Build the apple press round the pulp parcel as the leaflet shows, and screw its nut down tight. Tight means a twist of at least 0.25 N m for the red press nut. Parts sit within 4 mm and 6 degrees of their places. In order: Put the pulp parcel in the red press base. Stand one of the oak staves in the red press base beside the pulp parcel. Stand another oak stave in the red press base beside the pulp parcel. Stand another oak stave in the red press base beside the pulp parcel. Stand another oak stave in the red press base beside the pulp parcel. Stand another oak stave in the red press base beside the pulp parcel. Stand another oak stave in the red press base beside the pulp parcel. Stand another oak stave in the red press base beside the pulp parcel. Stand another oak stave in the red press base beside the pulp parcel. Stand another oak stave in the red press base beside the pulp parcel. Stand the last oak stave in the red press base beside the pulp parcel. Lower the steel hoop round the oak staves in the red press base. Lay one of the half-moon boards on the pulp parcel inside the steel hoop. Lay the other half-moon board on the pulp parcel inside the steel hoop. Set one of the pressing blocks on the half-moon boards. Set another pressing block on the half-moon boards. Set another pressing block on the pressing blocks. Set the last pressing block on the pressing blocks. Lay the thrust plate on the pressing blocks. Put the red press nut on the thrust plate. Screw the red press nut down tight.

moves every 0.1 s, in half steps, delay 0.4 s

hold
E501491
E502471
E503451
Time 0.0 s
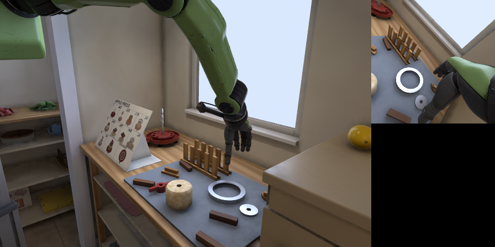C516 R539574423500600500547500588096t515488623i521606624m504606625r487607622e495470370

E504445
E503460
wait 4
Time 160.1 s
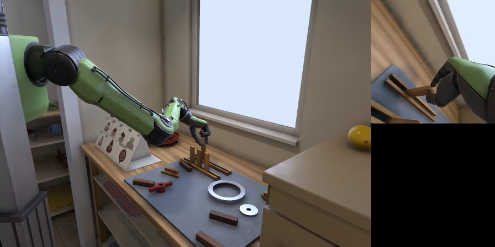C516 R523603523531589467579495560009t515530624i516564625m507544574r490540566e477563450

Ri500495500
Rt500505500i501494500r500499500
Rt500504500i501494500
Rt501500500i500496500
Rt501504499i501495498
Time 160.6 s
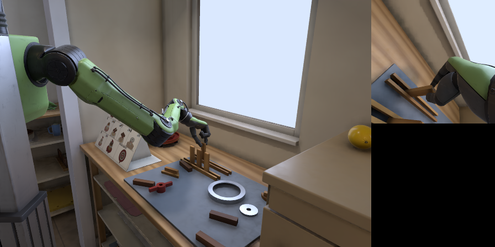C516 R523604523531590468579494561006t515531624i516561626m507544574r490541566e477564449

Rt501509497i501491496m500499497r500500497
Rt501513496i502490496m500500497
Rt501512496i502490496m500500497r500500497
Rt501512496i502489496m500500497r500500497
Rm500500497
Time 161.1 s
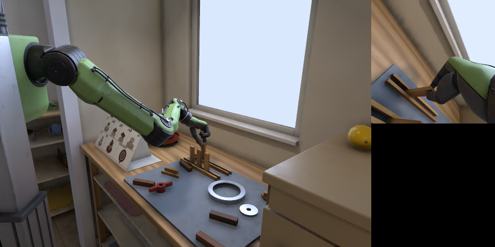C516 R523604523531590468579494561001t515534625i516556626m507544574r490540566e477564450

Rm500500497r500500497
hold
Rm500500497r500501497
hold
hold
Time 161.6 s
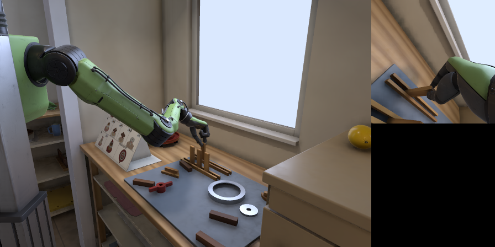C516 R523604523531590468579494561000t515536624i516555625m507544568r490540561e477564449

Rm500500497r500501498
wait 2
R497482500499500498500m500501499r500502499
R497462502498502497500
R497434510498502497500
R497414520496502498500
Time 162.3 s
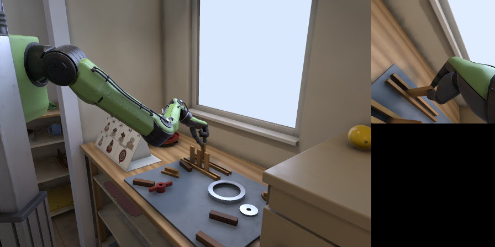C516 R523604523531590468579494561000t515536624i516555625m507544563r490542556e477564449

R500410544496492501500
R501422570496482505500
R502438589499474508500
R504446598500468507500
R503450601501464504500
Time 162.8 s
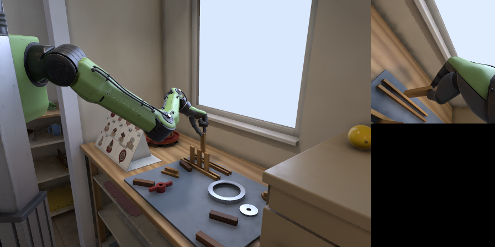C516 R522589526532588466580494560000t515536624i516555625m507545562r490544555e479561453

R503450601501464502500
R502450602503462500500
R502452602503462498500
R500454600505460494500
R500458593504464492500
